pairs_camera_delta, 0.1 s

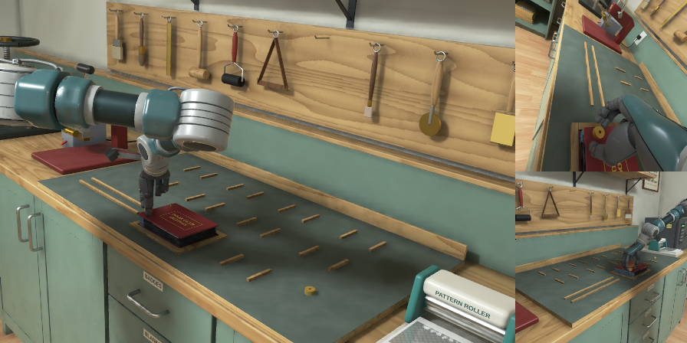R -281 90 1412, -7 94 32, -23 -33 91, 32, tips 15 23 124, 24 70 125, 6 70 125, -10 40 66, -21 39 59. Base. Camera 612, 6 -95 -31

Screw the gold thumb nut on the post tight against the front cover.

position x=+2 y=+0 z=+1 rotation rx=+1.0 ry=-13.7 rz=-4.6 grip=+1 thumb thumb_x=+0 thumb_y=+0 thumb_z=+0 index index_x=-1 index_y=+1 index_z=-1 middle middle_x=+0 middle_y=+0 middle_z=+0 ring ring_x=+0 ring_y=+0 ring_z=-1 little little_x=+0 little_y=+0 little_z=+0 | base forward=+0 left=+0 turn_left=+0.0
